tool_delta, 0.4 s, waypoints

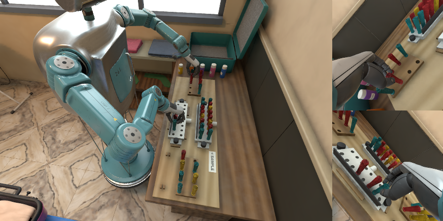R 40 709 571, 0 100 0, 100 0 5, 16, tips 15 30 124, 21 61 125, 4 61 125. L 170 715 976, 0 100 0, -93 0 36, 13, tips 16 -33 124, 21 -60 126, 3 -60 125. Base. Camera 1628, -1 74 67, 100 1 0

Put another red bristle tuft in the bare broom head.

R500502486500500500514t500493500i500508500m500508500 L532499445500499500488t502482494i499512496m501505498 B500501500
